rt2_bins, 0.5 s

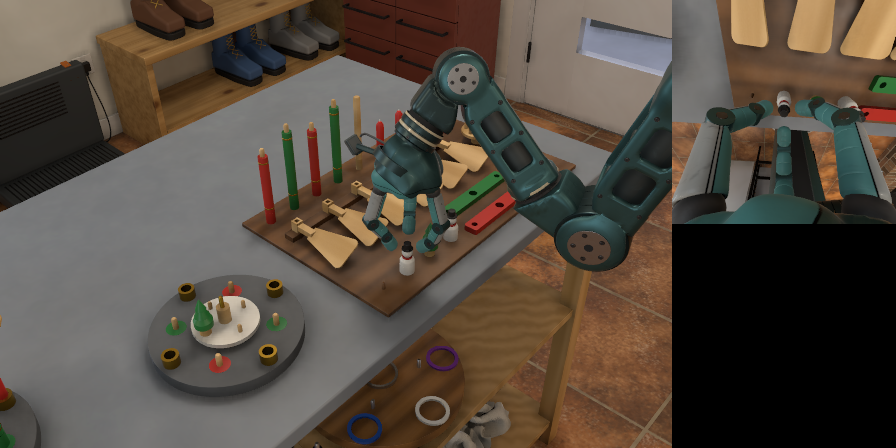R 343 227 72, 0 0 -100, -17 -98 0, 32, tips 0 -24 153, 21 12 152, -21 12 152. Base. Camera -298 685 690, 70 -38 -60, -51 -86 -5

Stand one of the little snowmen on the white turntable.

0 128 128 122 128 128 128 231 128 134 128 125 126 128 131 127 128 128 128 128
